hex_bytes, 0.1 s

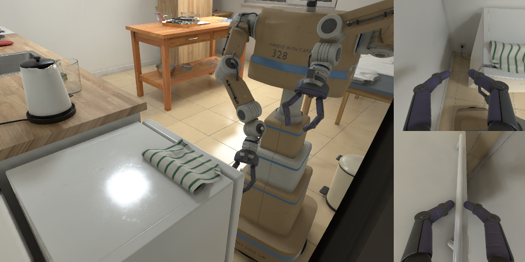R 169 677 734, -27 74 -61, 92 0 -40, 18, tips 0 -18 146, 0 16 147. L 294 357 655, -41 71 -57, -81 0 59, 34, tips 0 25 146, 0 -25 147. Base. Camera 1409, 1 51 86, 100 -2 0

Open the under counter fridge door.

800800800800800800EBD80080F8008007EE800800800800800800800BA7800800800800800800800800800
